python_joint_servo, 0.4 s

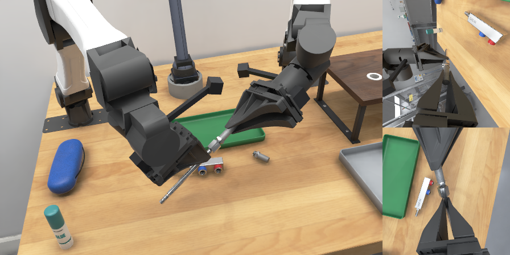R joints 21 34 70 72 63 89, 419 -35 117, -12 45 -89, 92 38 7, 8. L joints 22 3 123 -1 52 49, 389 28 147, 38 -81 -45, 10 51 -85, 12. Camera 910 -123 565, -79 11 -61, 19 98 -7
right.servo_j([0.372, 0.592, 1.226, 1.264, 1.096, 1.545])
right.gripper.move(0.008)
left.servo_j([0.379, 0.044, 2.139, -0.014, 0.911, 0.859])
left.gripper.move(0.012)

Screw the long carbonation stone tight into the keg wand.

right.servo_j([0.370, 0.592, 1.226, 1.263, 1.096, 1.542])
right.gripper.move(0.004)
left.servo_j([0.462, -0.013, 2.110, 0.038, 0.977, 0.026])
left.gripper.move(0.010)
